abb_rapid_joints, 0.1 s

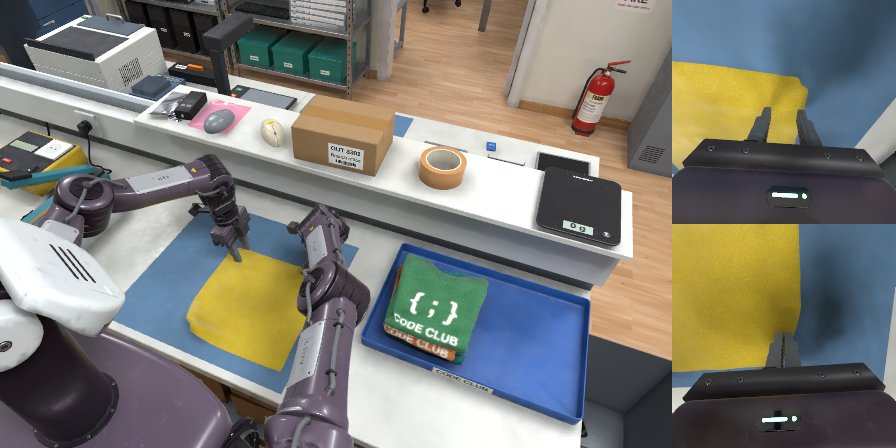R joints 85 -13 -139 29 -38 46 65, 639 44 16, -1 29 -96, 100 4 1, 2. L joints 89 26 -118 50 -62 25 -148, 630 247 32, 1 -16 -99, 100 5 0, 36. Torso joints 784. Base. Camera -15 -320 975, 64 28 -72, 40 -92 -1
T_ROB_R: MoveAbsJ [85.0,-12.5,-138.6,28.6,-37.9,45.6,65.2], vmax, fine, tool0;
T_ROB_R: g_MoveTo 2.2;
T_ROB_L: MoveAbsJ [89.3,25.6,-118.0,49.6,-61.8,24.9,-147.6], vmax, fine, tool0;
T_ROB_L: g_MoveTo 36.5;
Set_torso [783.7];
Set_base [0.0,0.0,0.0];

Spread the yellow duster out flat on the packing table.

T_ROB_R: MoveAbsJ [84.7,-12.7,-138.8,28.4,-37.8,45.6,65.2], vmax, fine, tool0;
T_ROB_R: g_MoveTo 4.7;
T_ROB_L: MoveAbsJ [88.0,26.7,-117.1,49.2,-59.8,25.4,-148.0], vmax, fine, tool0;
Set_base [0.0,0.1,0.0];
